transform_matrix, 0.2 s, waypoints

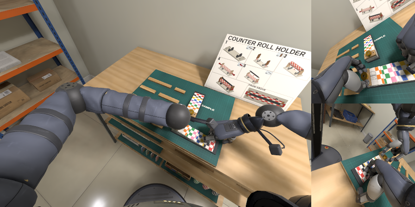R 323 -275 25, 0 2 -100, 8 100 2, 34, tips 15 13 110, 15 81 110, 7 43 74, -10 40 66, -21 39 60. L 409 -122 68, 0 0 -100, -95 31 0, 22, tips 15 -27 125, 24 -64 125, 6 -65 125, -10 -41 66, -22 -39 59. Base. Head -3 51. Camera 125 -5 559, 63 -4 -78, -6 -100 0
right matrix: -0.997 0.082 0.002 0.323 0.082 0.996 0.020 -0.275 -0.001 0.020 -1.000 0.025; gripper: 0.034; thumb: 0.015 0.013 0.110; index: 0.015 0.081 0.110; middle: 0.007 0.043 0.074; ring: -0.010 0.040 0.066; little: -0.021 0.039 0.060
left matrix: -0.311 -0.950 -0.004 0.409 -0.950 0.311 0.001 -0.122 0.000 0.004 -1.000 0.068; gripper: 0.022; thumb: 0.015 -0.027 0.125; index: 0.024 -0.064 0.125; middle: 0.006 -0.065 0.125; ring: -0.010 -0.041 0.066; little: -0.022 -0.039 0.059
base: 0.000 0.000 0.000
head: -0.059 0.891

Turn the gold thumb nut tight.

right matrix: -0.997 0.082 -0.002 0.323 0.082 0.997 0.002 -0.276 0.002 0.002 -1.000 0.019; gripper: 0.036; index: 0.014 0.085 0.113
left matrix: -0.696 -0.718 -0.003 0.409 -0.718 0.696 0.003 -0.122 0.000 0.004 -1.000 0.067; gripper: 0.005; thumb: 0.016 -0.042 0.121; index: 0.023 -0.060 0.123; middle: 0.006 -0.057 0.122; ring: -0.010 -0.041 0.063; little: -0.021 -0.039 0.057
